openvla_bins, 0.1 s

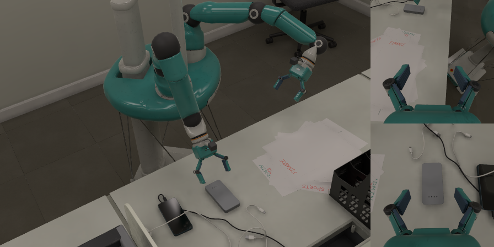R 110 193 1619, 38 92 6, -86 38 -34, 96. L 401 -116 1815, -55 83 10, -61 -48 63, 96. Camera 1276, -8 -76 -65

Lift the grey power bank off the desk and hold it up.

128 128 128 128 128 128 255 128 128 128 128 128 128 255
